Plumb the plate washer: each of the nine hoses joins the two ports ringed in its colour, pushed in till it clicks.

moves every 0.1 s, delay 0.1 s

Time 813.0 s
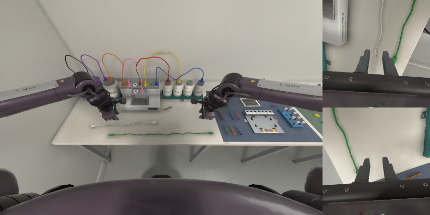C551 R560635342501597524509476597026e614541282 L432636338499598517511518402026e380546278 E500552

R521517472489496485500 L490517471491503514500e517492521
R519517475488496485500 L491516474491502514500e523491526
R516516479489497485500 L491514479491502515500e528492529
R513514486491499484500 L493512486493502515500e532493530
R509512491494500485500 L494511490495501515500e535494529
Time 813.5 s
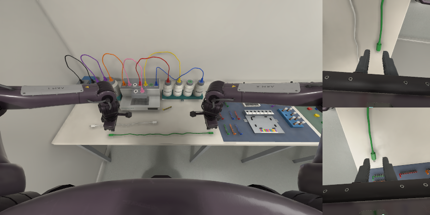C551 R570645329527596505499495600026e606540291 L427645325472596502503503400026e390543289 E500552

R504508495497500488500 L496508495498500512500e531495523
R502504497500499492500e479500514 L499504498500500508500e522497515
L500501498
R500499499500500499500
hold
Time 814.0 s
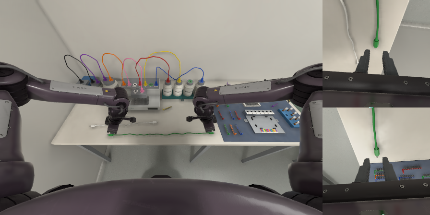C551 R572648327542591502498499600026e595541300 L426647324458591499502500400026e403540299 E500552

hold
hold
hold
R500500498 L499500499
hold
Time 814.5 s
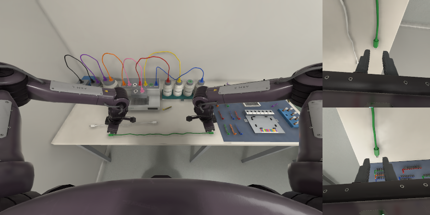C551 R572648327542591501498500600026e595541300 L426647324458591499502500400026e403540299 E500552

hold
hold
R503504499 L497504499
R507509500 L493510499
R512516500 L489517499
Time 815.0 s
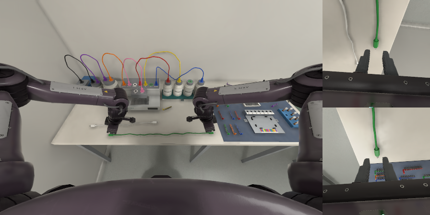C551 R573650327542591501498500600026e595541300 L424649324458591499502500400026e403541299 E500552

R515521500 L485522499
R515523500 L485523499
R513522499 L487522499500500500500
R509519499 L491519499
R506515499 L495516499
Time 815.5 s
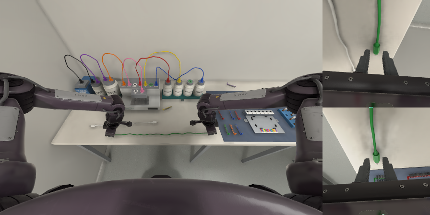C551 R580661328542591501498500600026e597547299 L417661324458591499502499400026e401547298 E500552

R503511499 L497512498
R502507499 L498507498e505502504
Re496501502 L499503499e504499504
R500501499 Le502502501
hold
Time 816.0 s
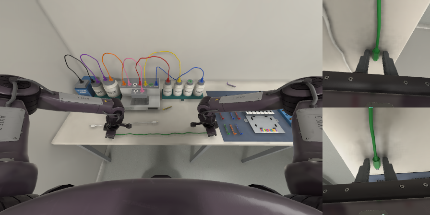C551 R582666328542591501498500600026e596551300 L416666324458591499502500400026e401549299 E500552

R500501500500500500481 L500501499500500500482
hold
hold
hold
hold
hold
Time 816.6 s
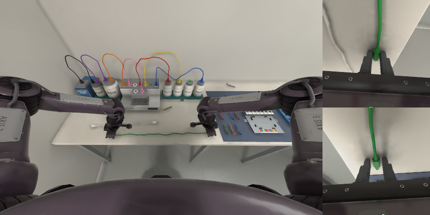C551 R582666328542591501498500600017e596551300 L416666324458591499502500400015e401550299 E500552

hold
L500501499
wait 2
R500497499 L500497499
R500492499 L501492499
R499483499500500502500 L502483500500499498500
R497475498501500504500 L503475499501499497500
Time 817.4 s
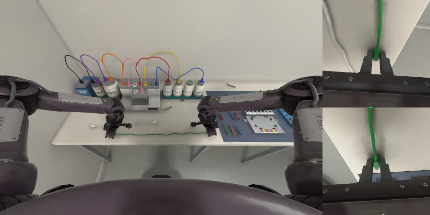C551 R582664328542591501498500600014e597550299 L416664323458591499502500400015e401549298 E500552

R496465499501501506500 L504465498502499494500
R495459500501502508500 L506459500503498491500
R495456502503503510500 L507456503505496489500e477477475
R496456504505504511500e524479472 L508456505507496488500
R497458507506504512500 L509458508509495487500
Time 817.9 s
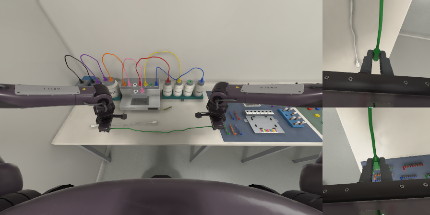C551 R579643329528596504501496600014e608539289 L420643325473596504507506400015e390538288 E500552

R498461510506504513500 L509461510510494487500
R500465514507505513500 L509466514511493488500
R502468517507506512500 L509469517511493488500
R503471519506507512500 L510471520510492488500
R503473522505507512500 L512473522509490488500
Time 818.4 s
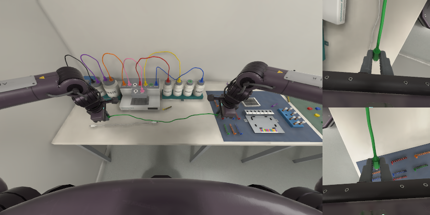C551 R579623337506599514513485598014e619535273 L424623333494598521522522405015e378535271 E500552

R502476524503508513500 L514476524507488488500
R501479526500510513500 L516479526504487488500e505492507
R499482528497511512500 L520483528501487489500
R497485529495511511500 L522485529499486490500
R497489528494511510500 L522489529497485491500
